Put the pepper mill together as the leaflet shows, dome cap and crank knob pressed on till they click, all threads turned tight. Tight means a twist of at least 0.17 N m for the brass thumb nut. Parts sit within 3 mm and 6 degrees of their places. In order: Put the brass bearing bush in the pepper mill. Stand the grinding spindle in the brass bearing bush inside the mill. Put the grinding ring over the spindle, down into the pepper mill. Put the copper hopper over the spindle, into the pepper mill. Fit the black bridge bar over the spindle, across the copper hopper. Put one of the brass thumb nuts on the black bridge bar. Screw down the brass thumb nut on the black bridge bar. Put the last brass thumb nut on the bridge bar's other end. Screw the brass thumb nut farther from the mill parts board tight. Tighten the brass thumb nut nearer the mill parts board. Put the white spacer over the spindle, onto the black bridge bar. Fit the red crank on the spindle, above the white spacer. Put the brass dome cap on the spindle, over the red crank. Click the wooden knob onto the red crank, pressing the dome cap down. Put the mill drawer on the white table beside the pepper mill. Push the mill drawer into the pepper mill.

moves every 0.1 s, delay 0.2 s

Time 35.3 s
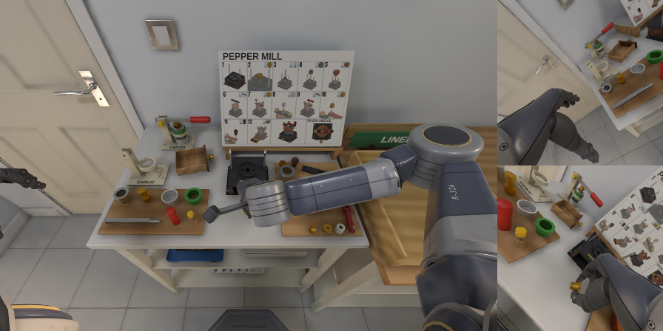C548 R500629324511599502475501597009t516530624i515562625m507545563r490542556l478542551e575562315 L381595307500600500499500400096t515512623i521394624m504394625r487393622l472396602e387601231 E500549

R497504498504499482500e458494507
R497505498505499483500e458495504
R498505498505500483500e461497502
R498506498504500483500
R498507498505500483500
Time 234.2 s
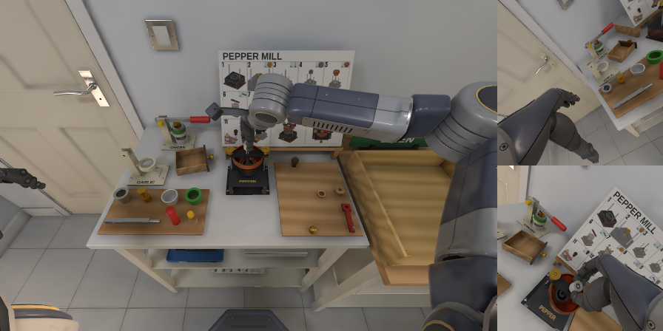C549 R501600360496600500486499599014t515531624i524561625m507559625r489543556l478542551e583546311 L381595306500600500499500400096t515512623i521394624m504394625r487393622l472396602e387601231 E500549

R501505499
R501505498
R501505498
R501505499
R501504499
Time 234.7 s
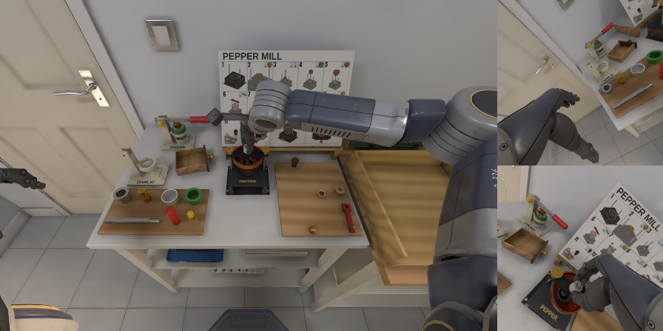C549 R501603360496600500487499599014t515531624i524561625m507559625r489543556l478542551e583548311 L381595306500600500499500400096t515512623i521394624m504394625r487393622l472396602e387601231 E500549

hold
R501500499
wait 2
Rt501505499i499496499
Rt500501500i500499500m500499500
Rt500499500i500501500m500501500
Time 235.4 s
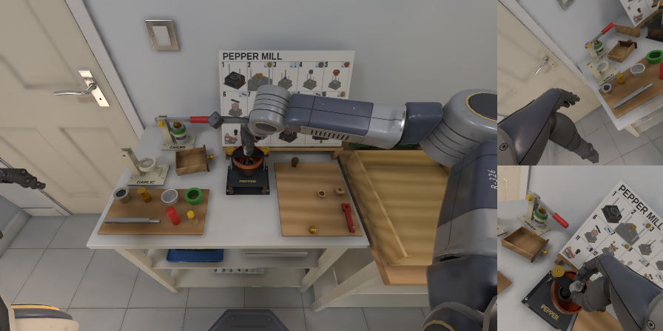C548 R501605360496600501486499599014t515531624i524561625m507559625r489543556l478542551e583549311 L381595306500600500499500400096t515512623i521394624m504394625r487393622l472396602e387601231 E500549

Rt500498500i500503500m500503500
Rt500497500i500504500m500504500
Rt500494500i500507500m500509500r500499501l500499501
Rt500496500r500499502l500500503
Rr500498506l500499504
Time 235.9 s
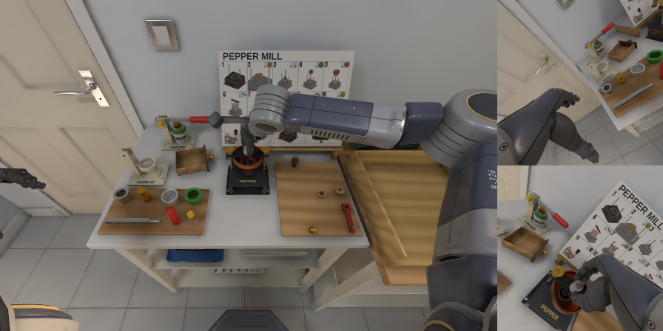C549 R501605360496600501487499599021t515527624i524565626m507563625r489543556l478542551e583549311 L381595306500600500499500400096t515512623i521394624m504394625r487393622l472396602e387601231 E500549

Rr500499504l501497504
Rr500499507l501498504
R501495499l501499504
R501485499r500499503l501500502
R501477499r500500501l501500502
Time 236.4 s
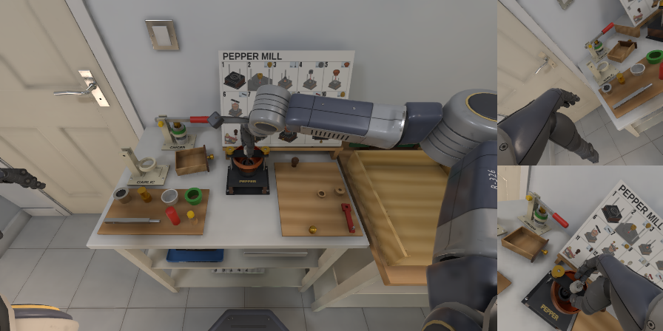C549 R501605360496600500486499599030t515524624i524569626m507569625r490540564l478539557e583548311 L381595306500600500499500400096t515512623i521394624m504394625r487393622l472396602e387601231 E500549

R501476499500501500500e498486498
R502480498500502500500
R504487497500506500500
R508494496500510500500
R513499493500514500500
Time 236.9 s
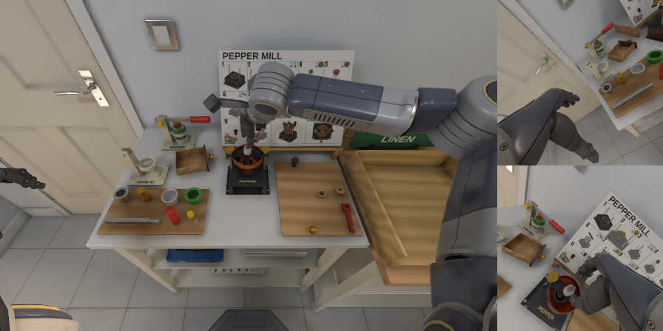C548 R501594360496600501489499599030t515524624i524570626m507569625r490540566l479539560e582542310 L381594306500600500499500400096t515512623i521394624m504394625r487393622l472396602e387600231 E500549

R519501490500517500500
R524502488500519499500e505491496
R527504486500519499500
R528506485499518500500
R530507485499518500500
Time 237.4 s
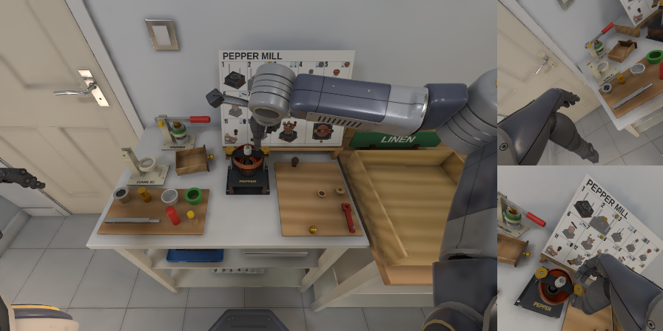C549 R510594356497600502519499598030t515524624i524570626m507569625r490540566l479539560e584539308 L381595306500600500499500400096t515512623i521394624m504394625r487393622l472396602e387601231 E500549

R531508484499518499500e510497494
R531509484500518499500
R531509484500518499500
R532509484499518500500
R533510483499519500500e514502492
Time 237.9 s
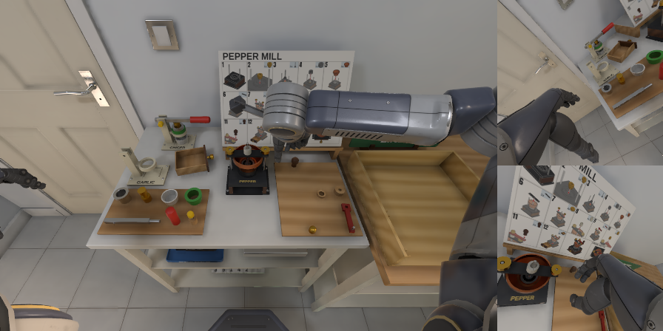C548 R526599347498600503552499586030t515524624i524570626m507569625r490540566l479539560e590539305 L381595307500600500499500400096t515512623i521394624m504394625r487393622l472396602e387601231 E500549

R533511483499519499500e513500492
R532511483499518499500e512502492
R532511483499518500500e513499490
R532512484500518500500e512499490
R532511484500518499500e514503490
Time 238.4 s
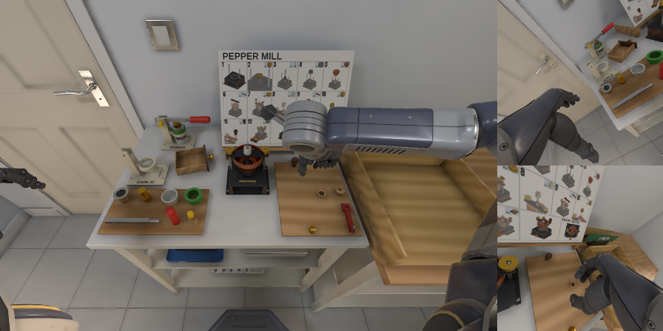C548 R544604338499600502578500562030t515524624i524570626m507569625r490540566l479539560e598540300 L381594307500600500499500400096t515512623i521394624m504394625r487393622l472396602e386600231 E500549

R531512484499518500500e513507490
R530512485499519500500e512503490
R529512485499519500500e510500490
R527513486499518500500e511503490
R525513487500518500500e510507491
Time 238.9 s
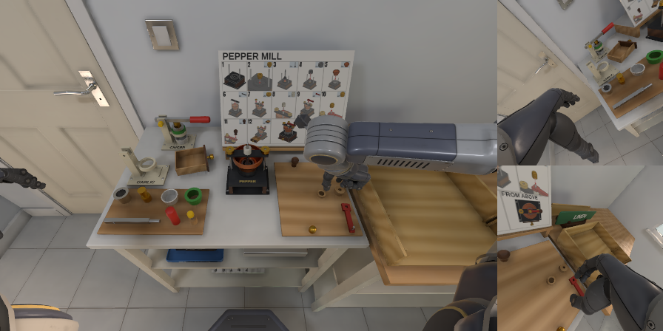C548 R561611330500600502595500531030t515524624i524570626m507569625r490540566l479539560e605541294 L381595307500600500499500400096t515512623i521394624m504394625r487393622l472396602e386601231 E500549

R522512488500518500500e507504493
R517511491499516500500e502500497
R512509494499513500500e501501499
R506508497500508500500e498501502
R502506499500504500500e497499503
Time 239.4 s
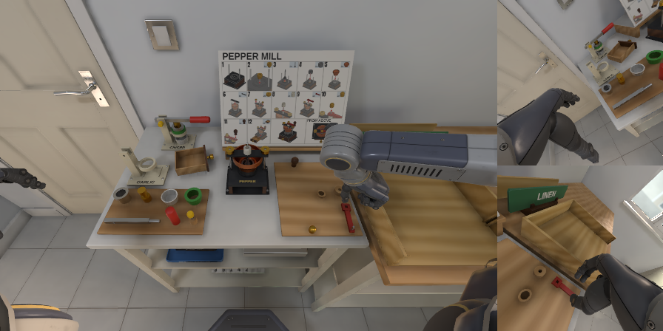C548 R572618324500600501600500499030t515524624i524570626m507569625r490540566l479539560e609543290 L381594307500600500499500400096t515512623i521394624m504394625r487393622l472396602e386601231 E500549

R500502499500502500500
hold
hold
hold
Ri500501500
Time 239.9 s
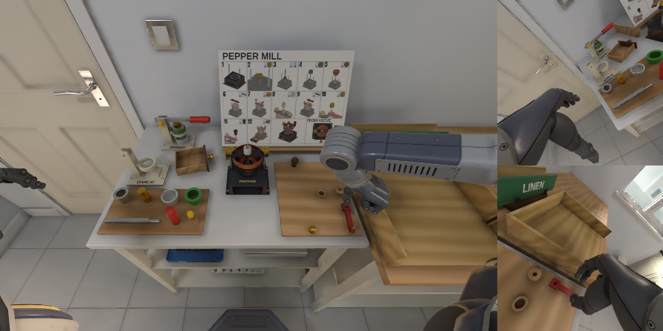C548 R573620324500600501600500492030t515524624i524570626m507569625r490540566l479539560e608543291 L381594307500600500499500400096t515512623i521394624m504394625r487393622l472396602e386601231 E500549

Rt500494501i499508501m499493496
Rt500481502i496521502m498479481
R501500499t500471500i494529499m499477465
Rt500471497i494526496m501485462
Ri495515496m501496472
hold
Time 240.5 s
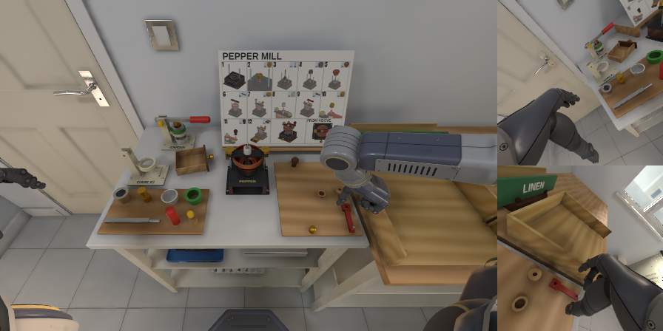C548 R573620324500600501600500493061t515496625i518600626m505545590r490540566l479539560e608543291 L381594307500600500499500400096t515512623i521394624m504394625r487393622l472396602e386601231 E500549

Rm500499494
Rm500499497
hold
hold
hold
hold
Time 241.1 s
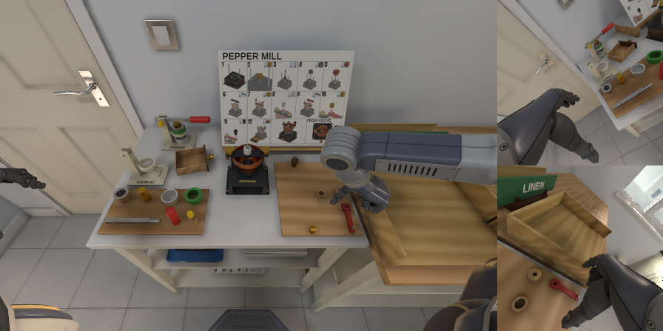C548 R573620324500600501600500493072t515488623i515606624m506544574r490540566l479539560e608543291 L381594307500600500499500400096t515512623i521394624m504394625r487393622l472396602e386601231 E500549

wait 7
R501502499t501508502i500492502e497497502
R501504499t501516502i500483500e495495503
R501505499t500516498i500484497e497497502
R501505499t500512494i500487490
R501505499t500510488i501488484
R501506499t501510485i501489487e496498503
